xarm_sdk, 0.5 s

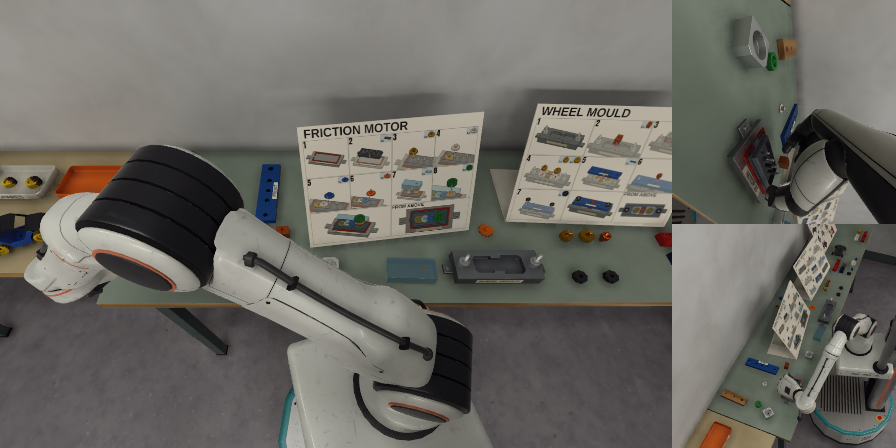R 439 292 835, -21 -72 -67, 96 -27 -1, 42, tips 21 22 177, 21 110 178, 9 62 105, -14 57 94, -30 55 85. Camera 9 139 1523, 53 -16 -83, -28 -96 0
arm.set_servo_cartesian([438.6, 292.2, 835.5, -179.1, 48.2, 75.0])
arm.set_gripper_position(263)
arm.move_thumb(21.1, 22.5, 176.6)
arm.move_index(21.3, 110.2, 177.8)
arm.move_middle(9.1, 61.9, 105.3)
arm.move_ring(-13.9, 57.2, 93.8)
arm.move_little(-30.1, 55.1, 84.5)

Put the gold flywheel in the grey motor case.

arm.set_servo_cartesian([437.9, 291.8, 860.6, -179.1, 48.4, 75.0])
arm.set_gripper_position(266)
arm.move_thumb(20.4, 22.2, 176.5)
arm.move_index(21.3, 110.6, 177.8)
arm.move_middle(9.1, 61.9, 105.5)
arm.move_ring(-14.0, 57.3, 93.9)
arm.move_little(-29.8, 55.0, 84.5)
